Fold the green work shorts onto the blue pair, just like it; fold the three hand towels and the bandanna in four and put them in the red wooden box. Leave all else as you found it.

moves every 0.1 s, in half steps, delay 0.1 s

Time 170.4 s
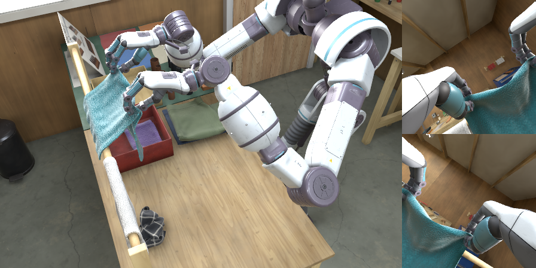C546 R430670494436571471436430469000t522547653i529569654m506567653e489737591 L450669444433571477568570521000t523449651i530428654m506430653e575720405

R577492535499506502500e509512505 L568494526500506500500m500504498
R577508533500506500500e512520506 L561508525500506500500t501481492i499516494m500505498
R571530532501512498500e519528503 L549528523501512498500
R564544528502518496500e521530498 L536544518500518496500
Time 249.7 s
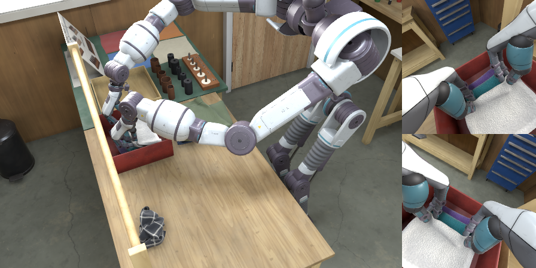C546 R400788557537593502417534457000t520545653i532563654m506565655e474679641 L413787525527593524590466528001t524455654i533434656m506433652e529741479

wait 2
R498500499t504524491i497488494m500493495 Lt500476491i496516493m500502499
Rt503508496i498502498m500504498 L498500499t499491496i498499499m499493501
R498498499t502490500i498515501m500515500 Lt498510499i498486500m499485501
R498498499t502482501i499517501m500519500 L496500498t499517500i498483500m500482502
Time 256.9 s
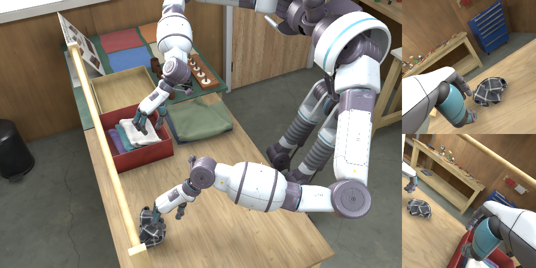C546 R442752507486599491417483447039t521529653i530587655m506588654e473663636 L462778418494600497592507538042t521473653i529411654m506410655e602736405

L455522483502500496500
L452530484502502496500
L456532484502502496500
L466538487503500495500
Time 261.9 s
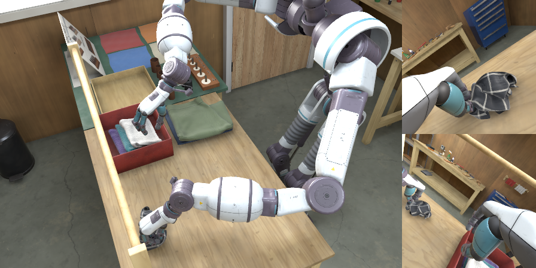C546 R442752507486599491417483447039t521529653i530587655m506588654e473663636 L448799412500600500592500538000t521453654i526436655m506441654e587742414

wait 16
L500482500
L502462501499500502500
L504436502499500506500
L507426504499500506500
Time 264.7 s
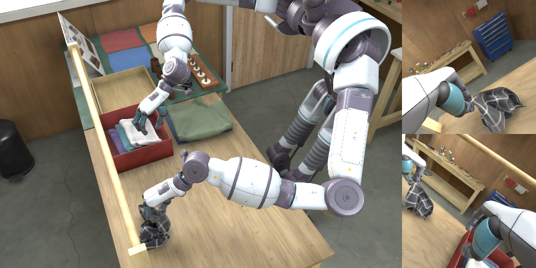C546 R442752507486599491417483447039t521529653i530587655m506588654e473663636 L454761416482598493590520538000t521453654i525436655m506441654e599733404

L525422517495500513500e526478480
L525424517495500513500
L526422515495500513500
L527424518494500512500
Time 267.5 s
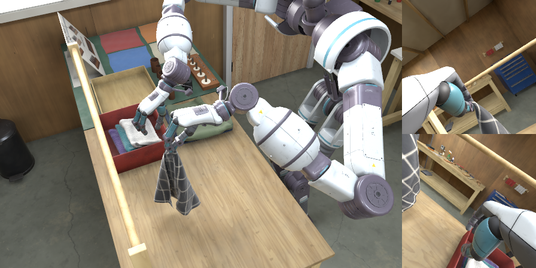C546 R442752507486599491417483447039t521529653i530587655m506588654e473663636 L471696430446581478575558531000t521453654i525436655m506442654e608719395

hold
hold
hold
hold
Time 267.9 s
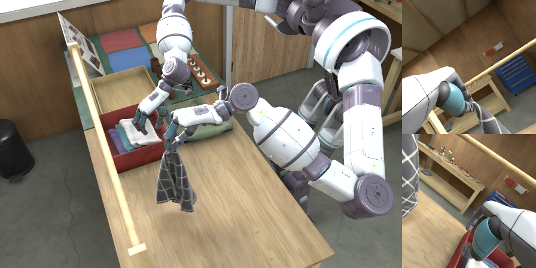C546 R442752507486599491417483447039t521529653i530587655m506588654e473663636 L471696430446581478575558531000t521453654i525436655m506442654e608719395

hold
hold
hold
hold
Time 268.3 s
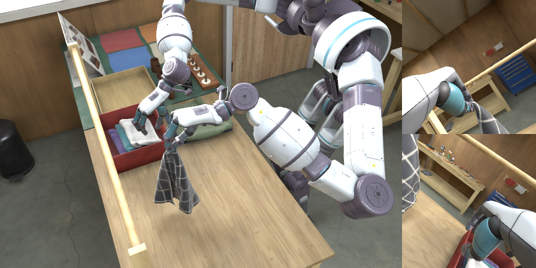C546 R442752507486599491417483447039t521529653i530587655m506588654e473663636 L471696430446581478575558531000t521453654i525436655m506442654e608719395

hold
hold
hold
hold
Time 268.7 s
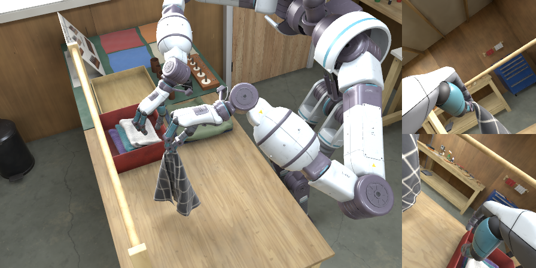C546 R442752507486599491417483447039t521529653i530587655m506588654e473663636 L471696430446581478575558531000t521453654i525436655m506442654e608719395

hold
hold
hold
hold
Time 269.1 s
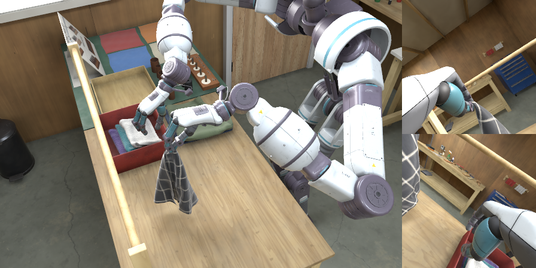C546 R442752507486599491417483447039t521529653i530587655m506588654e473663636 L471696430446581478575558531000t521453654i525436655m506442654e608719395

hold
hold
hold
hold
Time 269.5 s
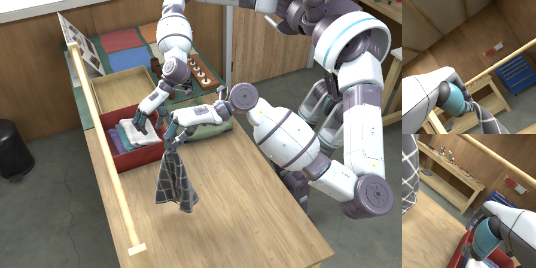C546 R442752507486599491417483447039t521529653i530587655m506588654e473663636 L471696430446581478575558531000t521453654i525436655m506442654e608719395

hold
hold
hold
hold
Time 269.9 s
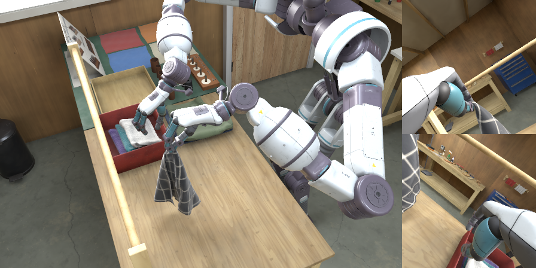C546 R442752507486599491417483447039t521529653i530587655m506588654e473663636 L471696430446581478575558531000t521453654i525436655m506442654e608719395

hold
hold
hold
hold
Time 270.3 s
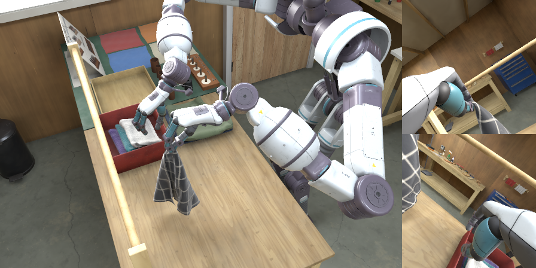C546 R442752507486599491417483447039t521529653i530587655m506588654e473663636 L471696430446581478575558531000t521453654i525436655m506442654e608719395

hold
hold
hold
hold
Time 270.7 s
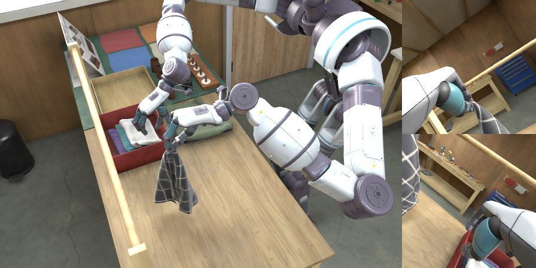C546 R442752507486599491417483447039t521529653i530587655m506588654e473663636 L471696430446581478575558531000t521453654i525436655m506442654e608719395

hold
hold
hold
hold
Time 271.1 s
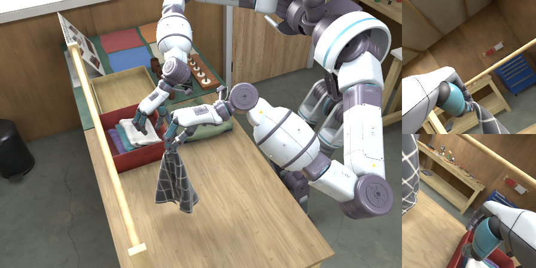C546 R442752507486599491417483447039t521529653i530587655m506588654e473663636 L471696430446581478575558531000t521453654i525436655m506442654e608719395

hold
hold
hold
hold
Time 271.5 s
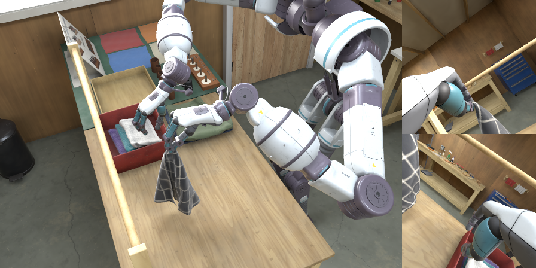C546 R442752507486599491417483447039t521529653i530587655m506588654e473663636 L471696430446581478575558531000t521453654i525436655m506442654e608719395

hold
hold
hold
hold
hold
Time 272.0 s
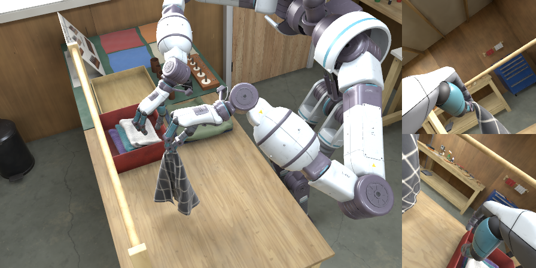C546 R442752507486599491417483447039t521529653i530587655m506588654e473663636 L471696430446581478575558531000t521453654i525436655m506442654e608719395

hold
hold
hold
hold
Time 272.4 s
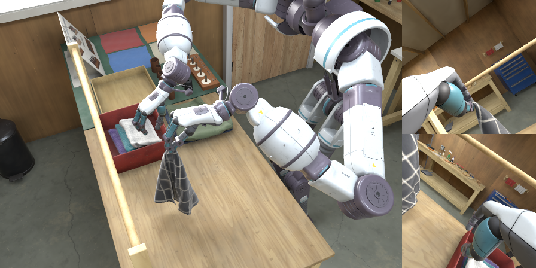C546 R442752507486599491417483447039t521529653i530587655m506588654e473663636 L471696430446581478575558531000t521453654i525436655m506442654e608719395

hold
hold
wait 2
R503498499497498496500t500497500i500503500m500503500 L505498503500508500500
R506496496495496493500 L512498506500516500500
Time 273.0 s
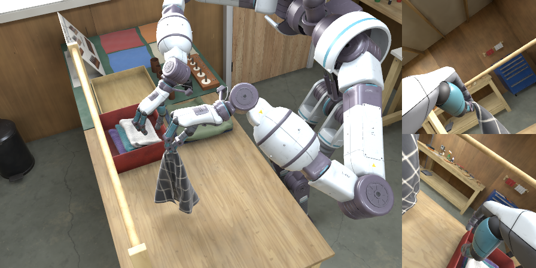C546 R442752507487599490417484447040t521528653i530588655m506588654e473663636 L471696431446581479576558530000t521453654i525436655m506442654e609719395

R511494497492492489500m500502500 L522494509500524500500
R513494496489490486500 L528492512500530500500
R513492496489490483500 L529492513500534500500
R514494494489490483500e506494519 L528494515501536498500
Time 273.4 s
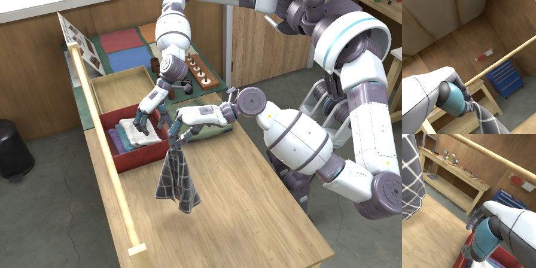C546 R445751506497599484419488443044t521526653i530590655m506590654e474663640 L476694434443581489580558514000t521453654i525436655m506442654e620712391

R514494494488490485500e506492519 L528494515501536498500
R513494496486490484500 L527494514503536499500
R513494496487490482500 L527492514502536501500
R513494496489488483500 L528492515502536501500
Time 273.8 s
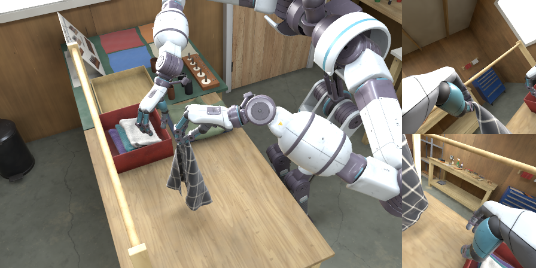C546 R448749504509596475422492438044t521526653i530590655m506590654e475662644 L481693437442582503582558494000t521453654i525436655m506442654e632701387

R514496494489488483500 L528494515501536498500
R514496494489490483500 L528494512501534498500
R513496493489490483500 L525492513501534498500
R513494493489490483500 L525492513501536498500
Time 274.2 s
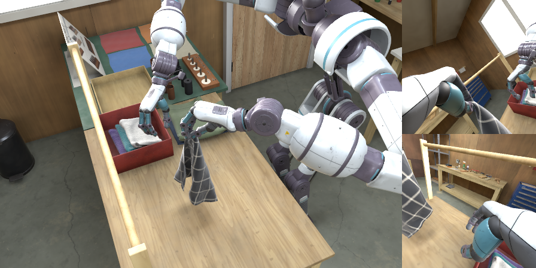C546 R452748503523592469426496433044t521526653i530590655m506590654e476661645 L487692441445582516578557475000t520453654i525436655m506442654e640690386

R514494494489490483500 L525494513501536498500
R514496494489490483500e501488498 L525494513503536499500
R514498494487490482500 L526494515503536499500
R513496493486490484500 L524492515500536500500e486520502
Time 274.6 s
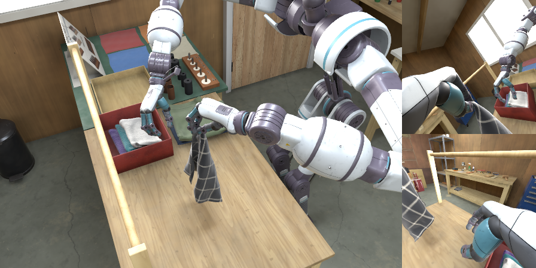C546 R455747502534587465430498428044t521526653i530590655m506590654e476659645 L492691444450582527572557459000t520452654i525436655m506442654e641689386

R514498494489490483500 L525496517500536500500
R513496496489490483500 L523492516501536498500
R514496494489490483500 L525494517501536498500
R514498494486490484500 L525492517501536498500
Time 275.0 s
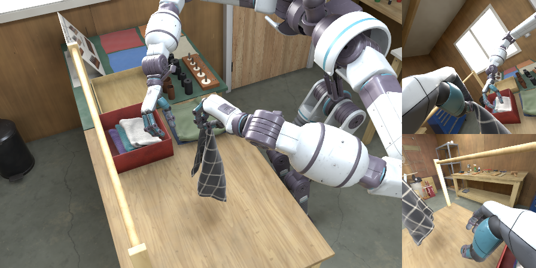C546 R459746500548578460436500423044t521526653i530590655m506590654e477670648 L498689448459582539558557442000t520452654i525436655m506442654e636696387

R515496492486490484500 L525494517501536498500
R514496494487490482500 L525492517499536497500
R513496493487488482500 L523494516499536497500
R514498494489488483500 L523494516499536497500
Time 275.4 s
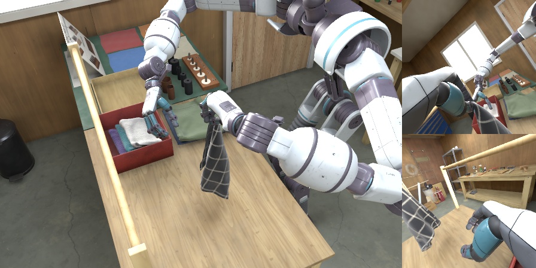C546 R462744499558570458441500419044t521526653i530590655m506590654e478681649 L503688452469583547545556431000t520452654i525436655m506442654e630702388

R513498493488490485500 L521496515501534498500
R513496493489492486500 L520494515500530500500e457514505
R510500494492494489500 L517496511499524497500
R509498496495496493500 L512496508499518497500
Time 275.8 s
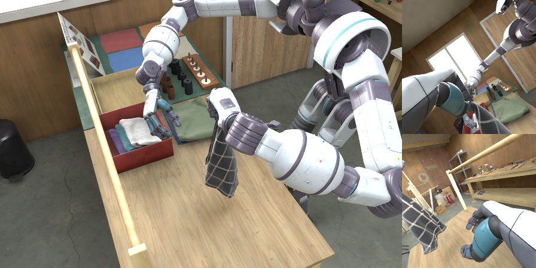C546 R465743497568560458447500415044t521526653i530590655m506590654e479693648 L508687455480583552528556422000t520452654i525436655m506442653e620707389

R504498497496498495500 L506498505
L502500501500504500500
hold
hold
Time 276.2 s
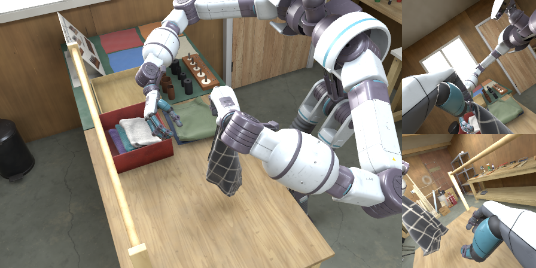C546 R465743497570557457448500415044t521526653i530590655m506590654e479695648 L508687456483583553525556421000t520452654i525437655m506442653e618707389

hold
hold
hold
hold
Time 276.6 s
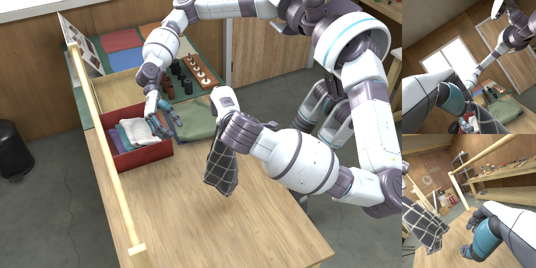C546 R465743497570557457448500415044t521526653i530590655m506590654e479695648 L508687456483583553525556421000t520452654i525437655m506442653e617707389

hold
hold
hold
hold
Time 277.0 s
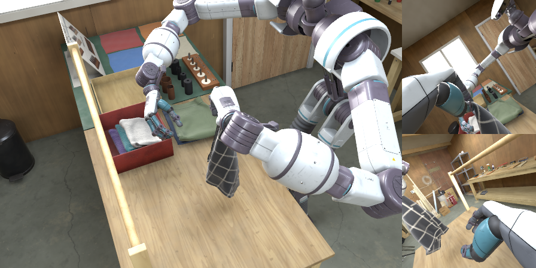C546 R465743497570557457448500415044t521526653i530590655m506590654e479695648 L508687456483583553525556421000t520452654i525437655m506442653e617707389

hold
hold
hold
hold
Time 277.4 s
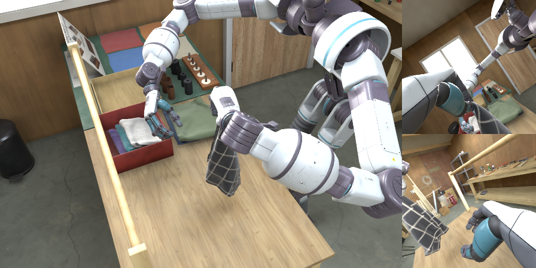C546 R465743497570557457448500415044t521526653i530590655m506590654e479695648 L508687456483583553525556421000t520452654i525437655m506442653e617707389

hold
hold
hold
hold
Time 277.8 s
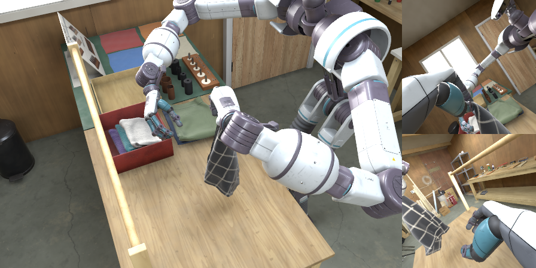C546 R465743497570557457448500415044t521526653i530590655m506590654e479695648 L508687456483583553525556421000t520452654i525437655m506442653e617707389

hold
hold
hold
hold
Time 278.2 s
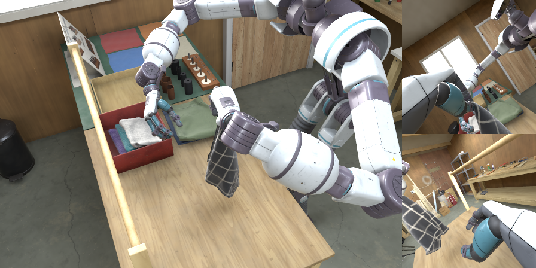C546 R465743497570557457448500415044t521526653i530590655m506590654e479695648 L508687456483583553525556421000t520452654i525437655m506442653e617707389

hold
R499494488501494498500t500504500i500496500m500497500e491496482
R499488475501486498500t500505500i500495500m500495500e484500460
R500484455499478497500t500501500i500499500m500499500e476506434
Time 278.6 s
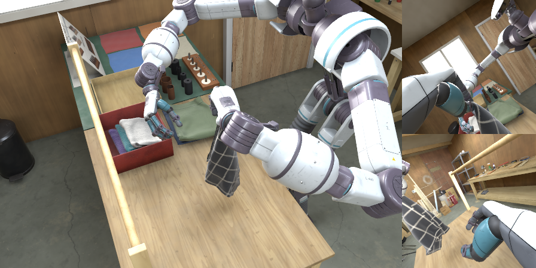C546 R465742496571557459450500413040t521528653i530588655m506589654e479695647 L509687456483583553525556421000t520452654i525437655m506442653e617707389

R503484445500472496500t500505499i500497499m500499500
R506484440500468496500t500501500i500499500m500499500
R510482440498468495500t500502500i500498500m500499500
R514486442498470495500t500505499i500496499m500498499
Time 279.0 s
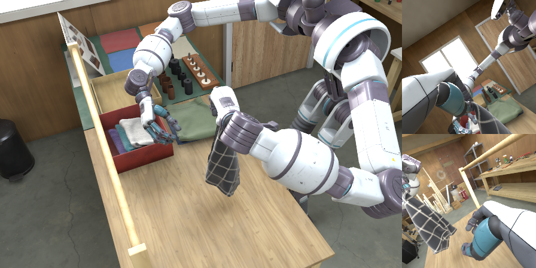C546 R467738484580554476471501404034t521531653i530585655m506586654e473698626 L508687456483583553525556421000t520452654i525437655m506442653e617708389

R519492442498470495500t500499500i500501500m500499500e486506396
R521494441500468496500t500498500i500502500e490504392
R527498439500468496500e499518389
R536504442500470496500e505534395
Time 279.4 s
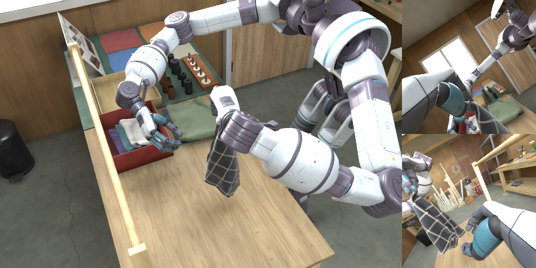C546 R472737473586551494492501400034t521531653i530585654m506585654e472700605 L508687456483583553525556421000t520452654i525437655m506442653e617707389

R546504445500470496500e508526401 L500500500
R552504452500472496500e509512412
R552504459500476496500e510506424
R542506470500482496500e509506444
